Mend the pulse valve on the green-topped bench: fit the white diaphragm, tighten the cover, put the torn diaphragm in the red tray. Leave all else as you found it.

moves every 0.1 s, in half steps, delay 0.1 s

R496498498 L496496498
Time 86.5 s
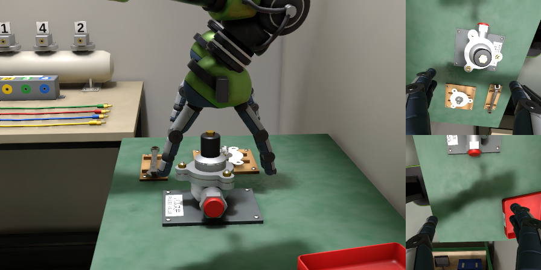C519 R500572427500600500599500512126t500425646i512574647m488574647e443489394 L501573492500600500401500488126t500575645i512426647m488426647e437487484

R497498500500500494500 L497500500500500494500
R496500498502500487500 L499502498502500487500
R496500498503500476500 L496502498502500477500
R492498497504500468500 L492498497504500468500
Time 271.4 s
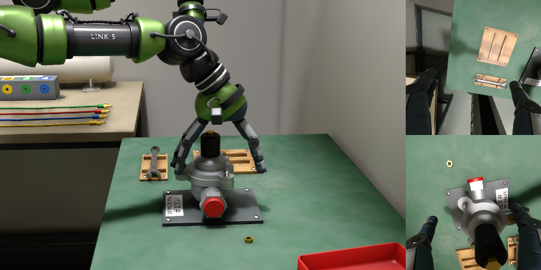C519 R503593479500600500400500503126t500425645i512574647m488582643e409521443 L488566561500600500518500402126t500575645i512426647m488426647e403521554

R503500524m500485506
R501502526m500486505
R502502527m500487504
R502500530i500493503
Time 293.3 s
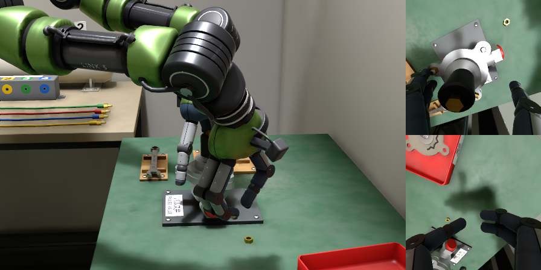C519 R508589423500600500428500431022t500480630i512519631m488519631e416521443 L495592479500600500457500410126t500575645i512419643m488426647e431516538

L519498486i500513505
L518500487i500513505
L518500487i500512504
L521500487m500505502
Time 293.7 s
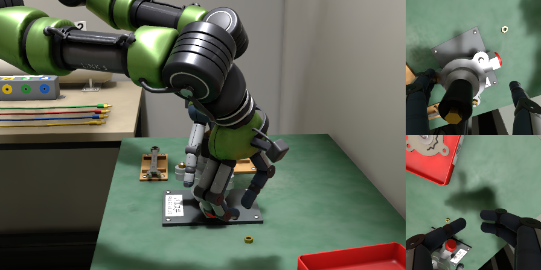C519 R507589422500600500428501431022t500480630i512519631m488519631e415521443 L498592477500600500457500410126t500575645i512427647m488419644e434514536

L522498486m500509504
L522498486i500499500m500512505
L519498497i500494498m500514506
L513500518i500493498m500512505
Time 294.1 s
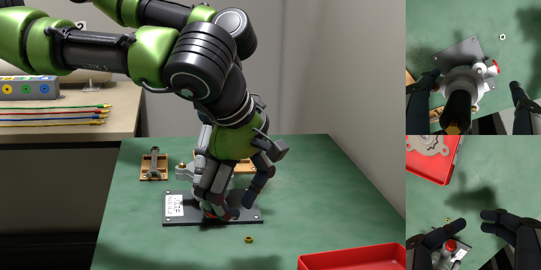C519 R508589422500600500428500431022t500480630i512519631m488519631e415521443 L502592475500600500456500410126t500575645i512431648m488423645e438512534

L508500527m500511504
L505500524
L500502516
Lm500502501
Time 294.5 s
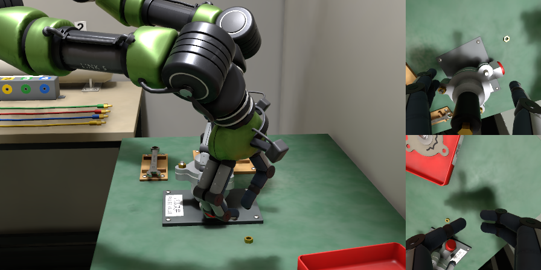C519 R507589422500600500428501431022t500480630i512519631m488519631e415521443 L504592478500600500456500410126t500575645i512427647m488431648e439513535

hold
Lm500499500
L497494500m500499500
L498472501m500498499
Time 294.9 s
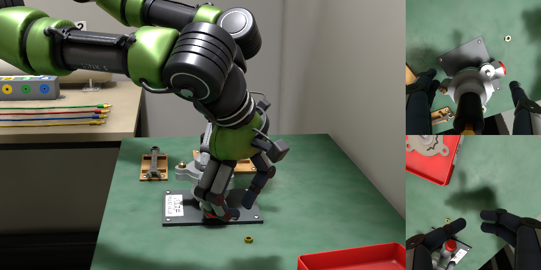C519 R508589422500600500428501431022t500480630i512519631m488519631e415521443 L504592479500600500456500410126t500575645i512427647m488430648e438513535

L498444504m500498499
L499408514m500497499
R500498506500498500500 L497390530500496500500m500497499
R504502523500490500500 L494406566500486500500
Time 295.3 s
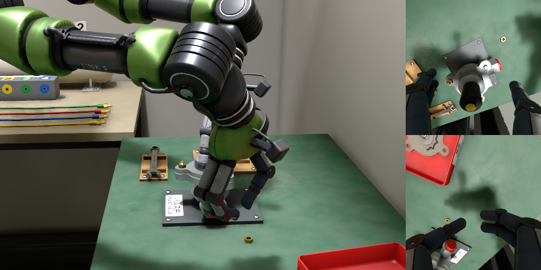C519 R508589422500600500428501431022t500480630i512519631m488519631e415521443 L504580480500600499457500410126t500575645i512427647m488427647e435514538

R509506547500478500500 L493438604500478500500
R517512578500462500500 L491470633501472502500
R524516601500450500500 L491486645501470502500
R527522614500442500500 L491492648501468502500
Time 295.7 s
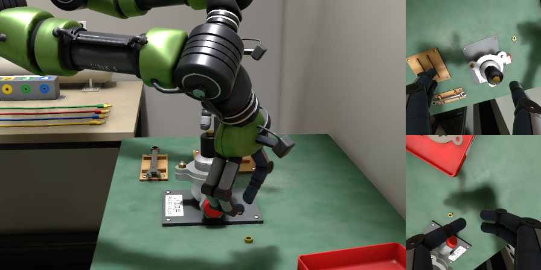C519 R510591433500600500442500419022t500480630i512519631m488519631e418521443 L502572500500600499470499405126t500575645i512427647m488426647e426518547

R527530614500440500500 L491494648500468500500
R522552592502452499500 L490494647500470500500
R514576565502468499500 L488494645500470500500
R506584534 L490494644501470502500
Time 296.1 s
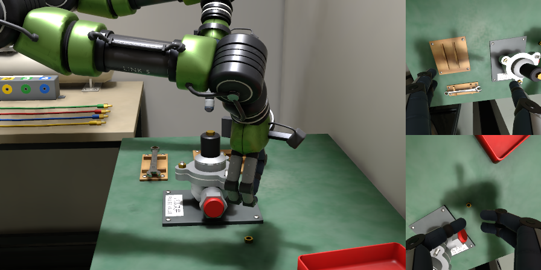C519 R514599450500600500468500405022t500480630i512519631m488519631e426520443 L501571525500600498488498401126t500575645i512427647m488426647e417520553

R502574514 L490494644503470500500
R498548504 L491494645503470500500
L491494645503470500500
L491494645503470500500
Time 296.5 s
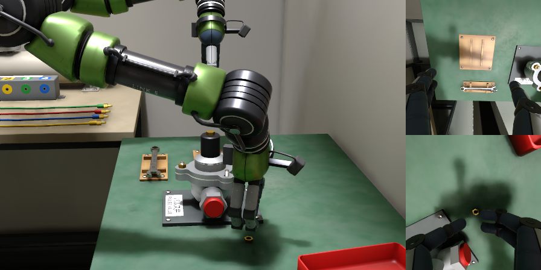C519 R515609452500600500470500404022t500480630i512519631m488519631e430519443 L499570549500600499506499400126t500575645i512427647m488426647e412521556

L491494645503470500500
L491496645501470502500
L494496643500470500500
L494496624500474500500
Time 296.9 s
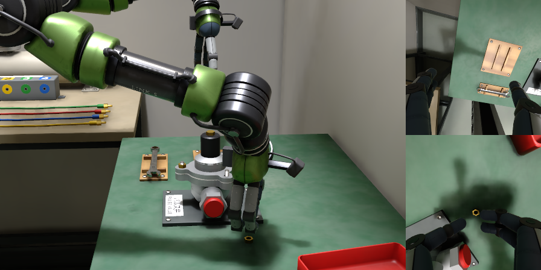C519 R515609452500600500470501405022t500480630i512519631m488519631e430519443 L497569574500600499524499403126t500575645i512427647m488426647e414521559

L494496600503480500500
L496496562503488500500
hold
hold
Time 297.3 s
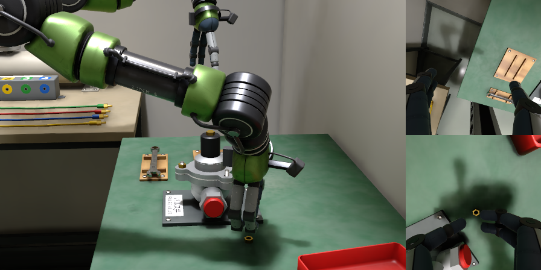C519 R515609452500600500470500405022t500480630i512519631m488519631e430519443 L496569587500600499533499405126t500575645i512427647m488426647e416520561

hold
hold
hold
R499500498
R500500497 L500498497
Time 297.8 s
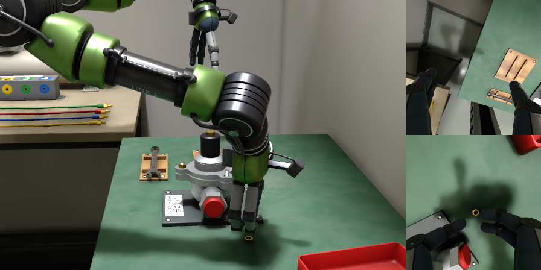C519 R515609452500600500470500405022t500480630i512519631m488519631e430519443 L496568587500600499533499406126t500575645i512427647m488426647e416520561

hold
hold
hold
hold
R499510498500498500500
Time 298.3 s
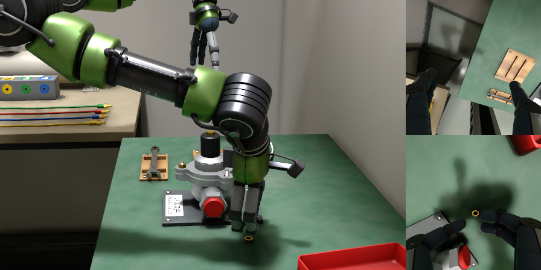C519 R515609451500600500470500405022t500480630i512519631m488519631e430519443 L497568587500600499533499406126t500575645i512427647m488426647e416520561

R499520496
R499528496500496500500
R499526496
R499520498
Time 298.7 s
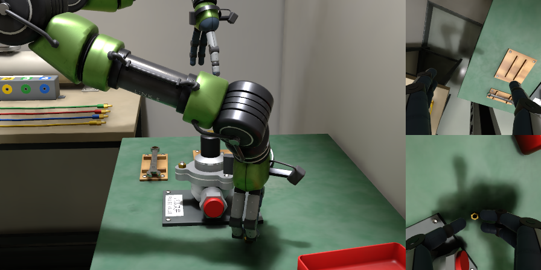C519 R515613451500600500472500404022t500480630i512519631m488519631e433519442 L497568587500600499533499406126t500575645i512427647m488426647e416520561

R499514498
R500510500
R497510500
hold
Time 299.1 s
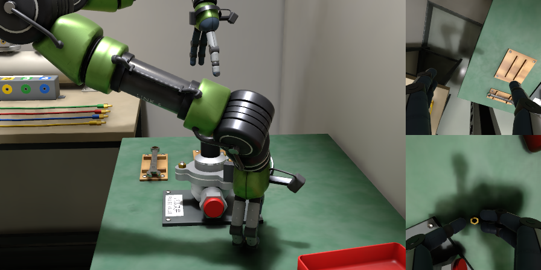C519 R515616451500600500472500404022t500480630i512519631m488519631e435518442 L497568587500600499533499406126t500575645i512427647m488426647e416520561

hold
hold
Rt500505500i500496500m500496500
Ri500495500m500495500
Rt500505500i500495500m500495500
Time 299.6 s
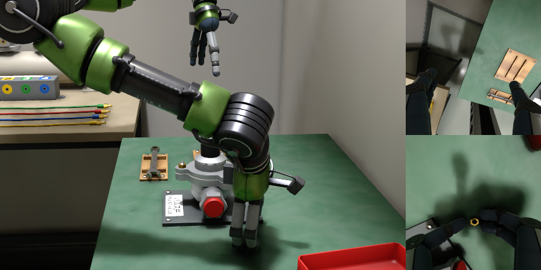C519 R515616451500600500472500404018t500482630i512518631m488517631e435518442 L497568587500600499533499406126t500575645i512427647m488426647e416520561

Rt500505500i500495500m500495500
Rt500505500i500495500m500495500
Rt500505500i500495500m500495500
Rt500505500i500495500m500495500
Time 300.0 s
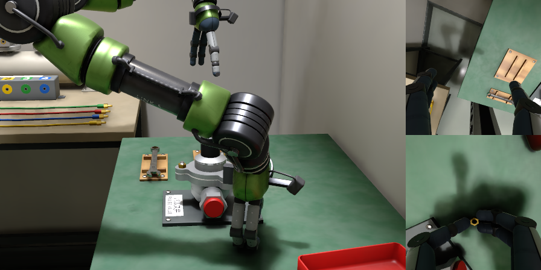C519 R515616451500600500472500404006t500488630i512512631m488511631e435518442 L497568587500600499533499406126t500575645i512427647m488426647e416520561

Rt500505500i500495500m500495500
Rt500500499i500495500m500497500
Rt500502498i500498498m500498498
Rt500506495i500496496m500495496
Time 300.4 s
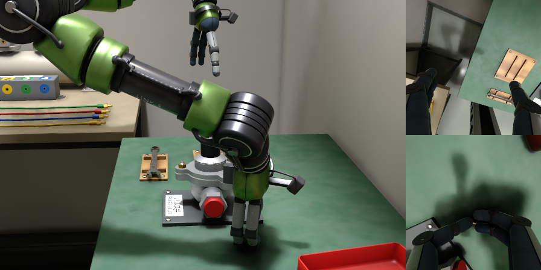C519 R515616451500600500472500404002t500490630i512508632m488509632e435518442 L497568587500600499533499406126t500575645i512427647m488426647e416520561

Rt500510494i500495496m500494496
R500500500t500507496i500496497m500495497
hold
R499498498t500506497i500495497m500494497
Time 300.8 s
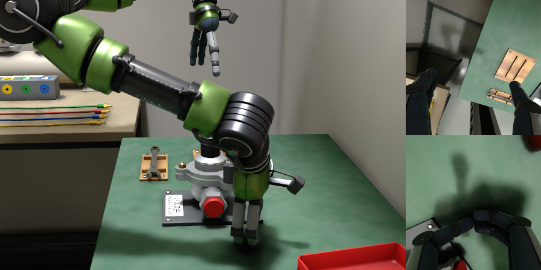C519 R515616451500600500472500404000t500492628i512508630m488508631e435518442 L497568587500600499533499406126t500575645i512427647m488426647e416520561

R499496498
R499490498t500507496m500494496
R497484500i500494497m500493496
R497476500t500508495i500493496
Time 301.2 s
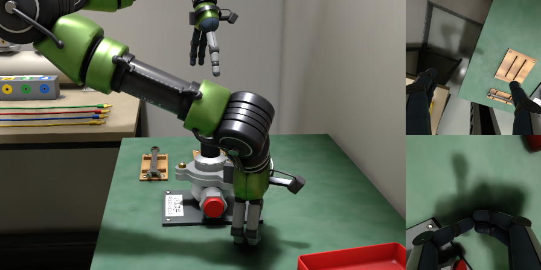C519 R515615451500600500472500404000t500492628i512508630m488508631e434519442 L497568587500600499533499406126t500575645i512427647m488426647e416520561

R497470500
R500466500
R497474500
hold
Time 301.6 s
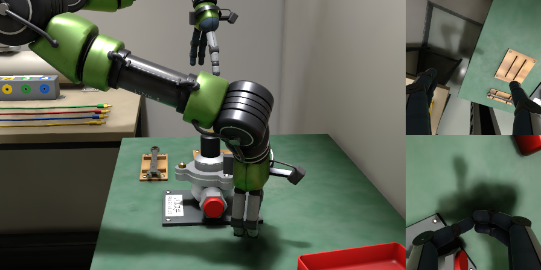C519 R515611451500600500472500404000t500492628i512508630m488508631e431519442 L497568587500600499533499406126t500575645i512427647m488426647e416520561

hold
R500498500
hold
hold
R499480498
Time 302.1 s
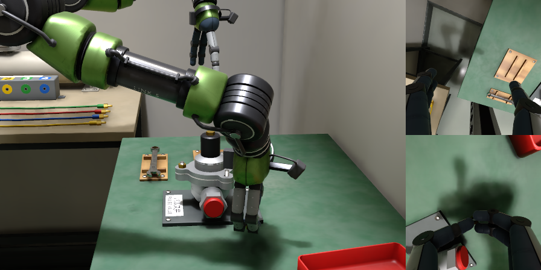C519 R515610451500600500472500404000t500492628i512508630m488508631e431519442 L497568587500600499533499406126t500575645i512427647m488426647e416520561

R499458498
R499432498
R496414501
R492410509500506500500
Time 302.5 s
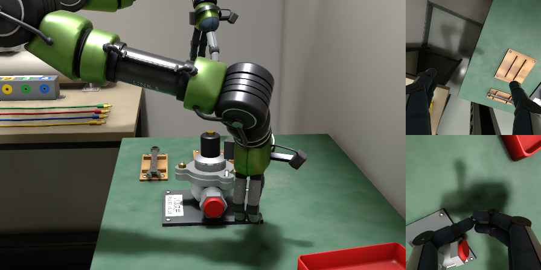C519 R515602451500600500472500404000t500492628i512508630m488508631e427520443 L497568587500600499533499406126t500575645i512427647m488426647e416520561

R489416520500514500500
R482442537500532500500
R478464551500546500500
R474484562500558500500
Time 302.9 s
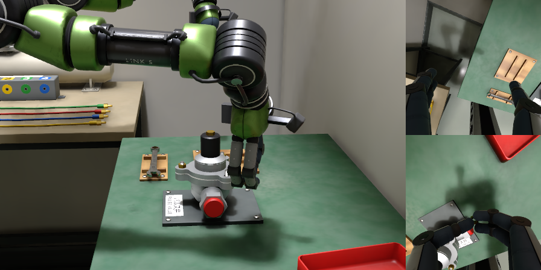C519 R513589455500600500462500408000t500492628i512508630m488508631e419521444 L497568587500600499533499406126t500575645i512427647m488426647e416520561

R473492566502562499500
R470496569502562499500
R470498566502560499500
R478504551502546499500
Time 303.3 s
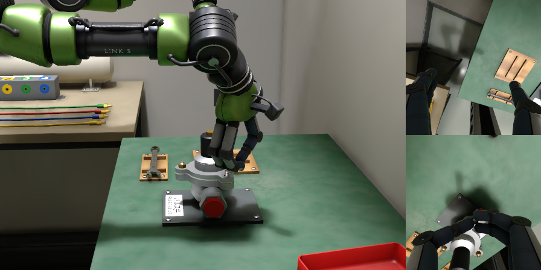C519 R509588466500600500432500427000t500492628i512508630m488508631e410521444 L497568587500600499533499406126t500575645i512427647m488426647e416520561

R486512533502530499500
R492516515
R497516505
hold
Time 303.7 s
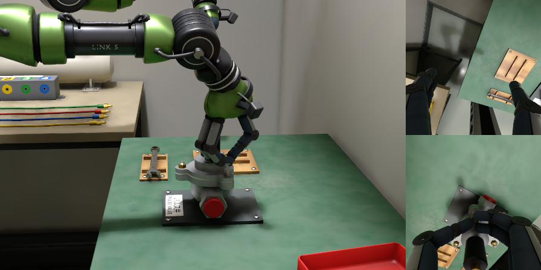C519 R506590471501600500420501440000t500492628i512508630m488508631e408521444 L497568587500600499533499406126t500575645i512427647m488426647e416520562

hold
hold
hold
R499504498
R499508498
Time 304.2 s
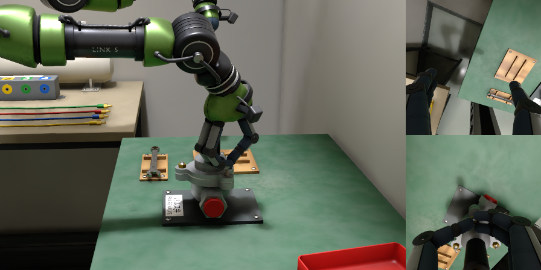C519 R506591471501600500420501440000t500492628i512508630m488508631e408521444 L497568587500600499533499406126t500575645i512427647m488426647e416520561

R499508498
R497504500
hold
R494500500
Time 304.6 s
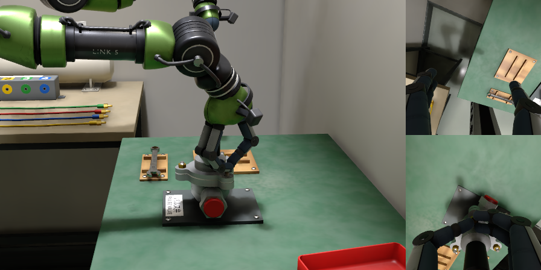C519 R506592471501600500420501440000t500492628i512508630m488508631e408521444 L497568587500600499533499406126t500575645i512427647m488426647e416520561

R495500497
R496500495
R499500496
R500500497
R502500499
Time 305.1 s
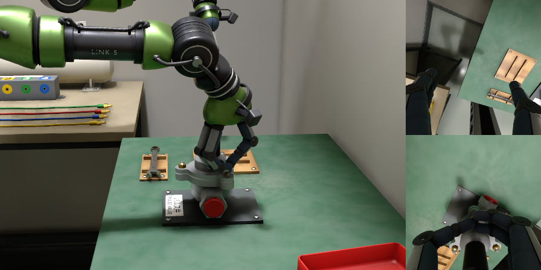C519 R506592471501600500420501440000t500492628i512508630m488508631e408521444 L497568587500600499533499406126t500575645i512427647m488426647e416520562

R500500500
hold
R497500500
hold
R496500498
hold
R497500497
R500500497
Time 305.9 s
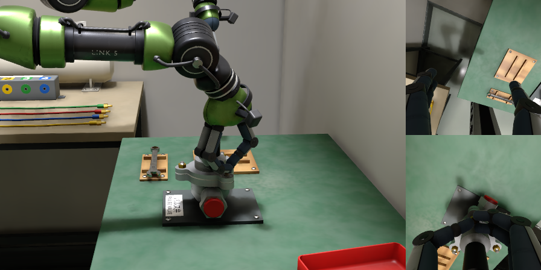C519 R506593471501600500420501440000t500492628i512508630m488508631e408521444 L497568587500600499533499406126t500575645i512427647m488426647e416520561

hold
R502500499
R500502500
hold
R497504500
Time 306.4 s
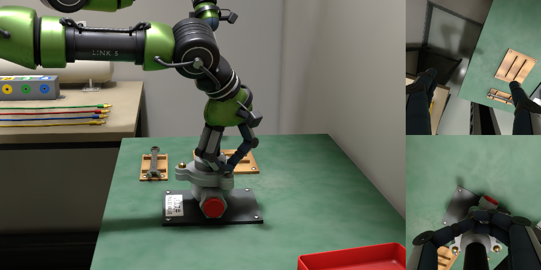C519 R506593471501600500420501440000t500492628i512508630m488508631e409521444 L497568587500600499533499406126t500575645i512427647m488426647e416520562

R496504498
R497506497
R499506498
Rt500506496i500495497m500494496
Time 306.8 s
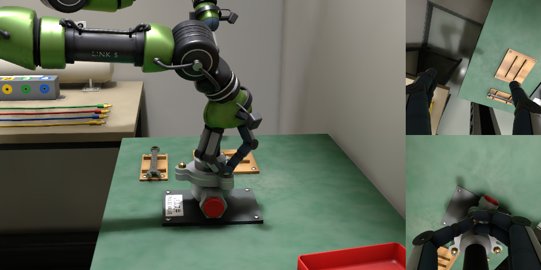C519 R506594471501600500420501440000t500492628i512508630m488508631e408521444 L497568587500600499533499406126t500575645i512427647m488426647e416520562

R499504498t500502499i500498499m500498499
Rt500499500i500501500m500501500 L499500498
Rt500498500i500502500m500502500
Rt500496500i500504500m500504500
Rt500494501i500505500m500505500
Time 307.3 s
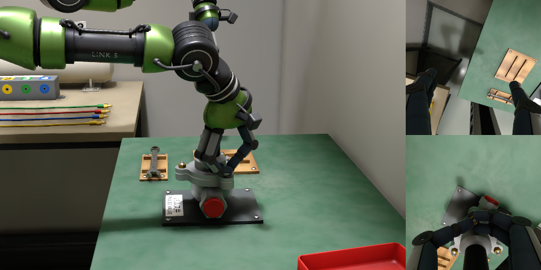C519 R506594471501600500420501440000t500492627i512509630m488509631e409521444 L497569587500600499533499406126t500575645i512427647m488426647e416520562

Rt500489502i500508500m500510500
Rt500488502m500507500
Rt500493501
Rt500498500
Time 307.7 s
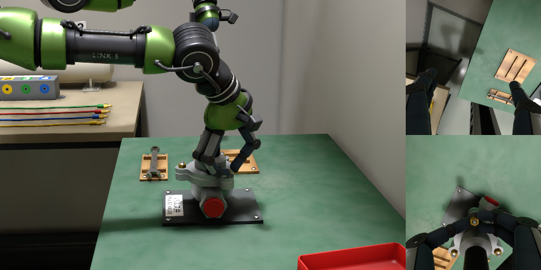C519 R506595471501600500420501440019t500481629i512516630m488518631e409521444 L497569587500600499533499405126t500575645i512427647m488426647e416520561

Rt500501500
R499490498
R499480498t500501500
R499462498
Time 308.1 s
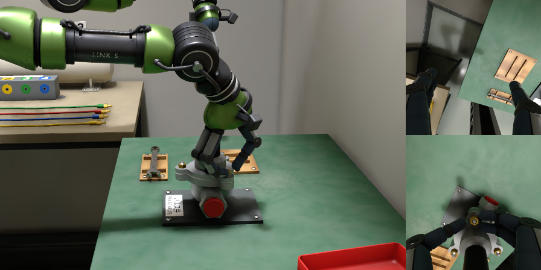C519 R506593471501600500420501440020t500480629i512518630m488518631e408521444 L497569587500600499533499406126t500575645i512427647m488426647e416520562

R496452498
R497460500
R497478500
R499492498
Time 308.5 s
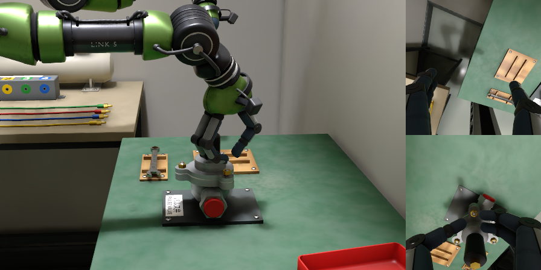C519 R506587471501600500420501440020t500481629i512518630m488518631e407521444 L497569587500600499533499406126t500575645i512427647m488426647e416520562

hold
hold
hold
R497486500t500492500i500509500m500508500
R497470500t500483504i500517504m500517504
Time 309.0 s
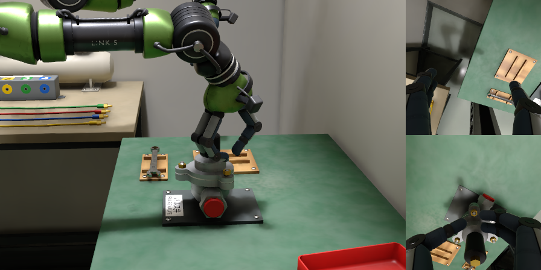C519 R506587471501600500420501440020t500481629i512518630m488518631e407521444 L497569587500600499533499406126t500575645i512427647m488426647e416520562

R497450503t500476515i500525515m500524515
R497440503t500476515i500526515m500526515
R497444508500492500500t500472511i500524510m500524510
R496458511500482500500t500473504i500525504m500525504
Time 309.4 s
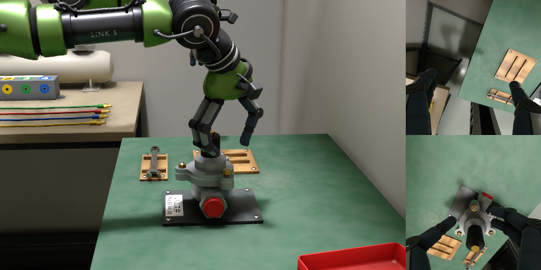C519 R506579472501600500420501440074t500455643i512545645m488545645e407521444 L497569587500600499533499406126t500575645i512427647m488426647e416520562

R495474512500472500500t500475501i500525501m500525501
R496484511501464502500m500518500
R497490508500462500500t500492499m500509499
R497492508500460500500t500497500i500503500
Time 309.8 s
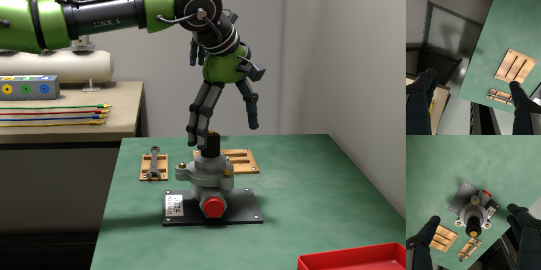C519 R506574474501600500431501427126t500427646i512572646m488573647e409521444 L497569587500600499533499406126t500575645i512427647m488426647e416520562

R495494510500460500500m500501500
R496494511500460500500
R496496511500460500500
R496496511500460500500
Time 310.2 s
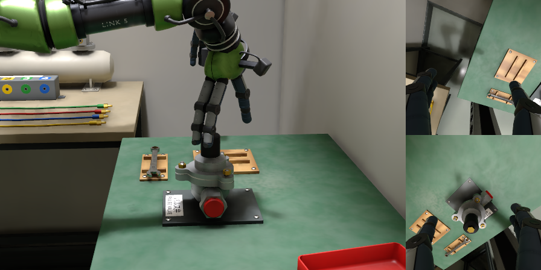C519 R505573475501600500450500413126t500425646i512574647m488574647e411521444 L497569587500600499533499406126t500575645i512427647m488426647e416520562

R495496512500458500500
R495496512501460502500
R496496514501460502500
R496498514500460500500
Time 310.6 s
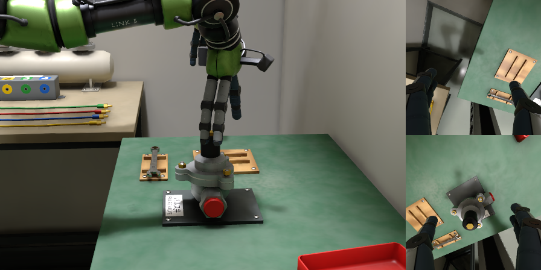C519 R505573478501600500472501404126t500425646i512574647m488574647e415521445 L497569587500600499533499406126t500575645i512427647m488426647e416520562

R495498515500460500500
R495498512500460500500
R496496514500460500500
R496496514500460500500
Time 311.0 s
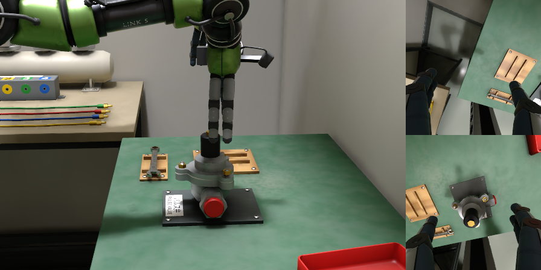C519 R504573480501600500496500400126t500425646i512574647m488574647e419521446 L497569587500600499533499406126t500575645i512427647m488426647e416520561

R496496514500460500500
R495496512500460500500
R495496512500460500500
R495498512500458500500
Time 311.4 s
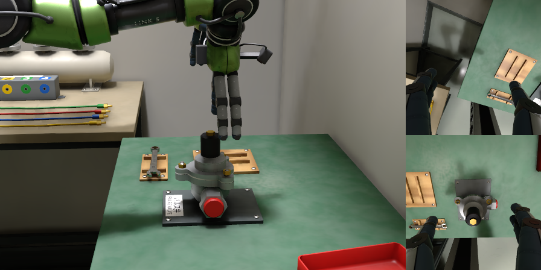C519 R504572483501600500520500402126t500425646i512574647m488574647e423521447 L497569587500600499533499406126t500575645i512427647m488426647e416520561

R496498514500458500500
R495498512500460500500
R496496511500466500500
R497500508500474500500
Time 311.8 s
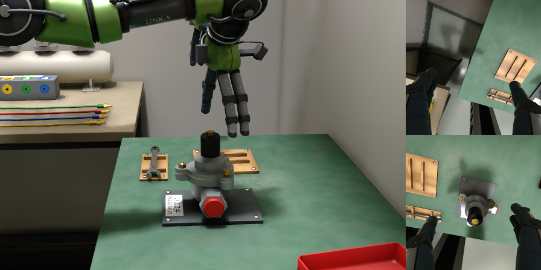C519 R503572485501600500543500410126t500425646i512574647m488574647e427520448 L497569587500600499533499406126t500575645i512427647m488426647e416520561

R498522507500484500500
R502550506
R507578505
R507592505
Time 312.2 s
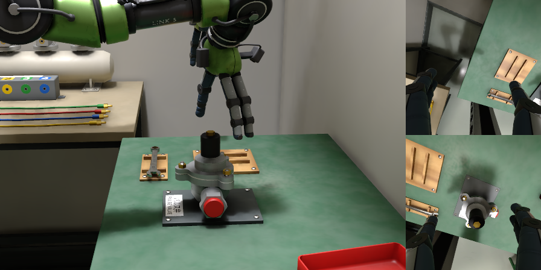C519 R504577486501600500551500414126t500425646i512574647m488574647e429520449 L497569587500600499533499406126t500575645i512427647m488426647e416520561

R504582502
R500560500500500500500
R500536500
R499522498
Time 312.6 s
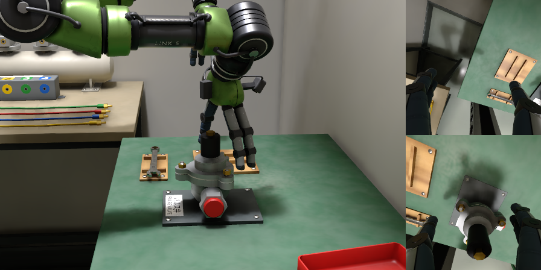C519 R505590487500600500551500414126t500425646i512574647m488574647e431519450 L497569587500600499533499406126t500575645i512427647m488426647e416520561

R499512498
hold
hold
hold
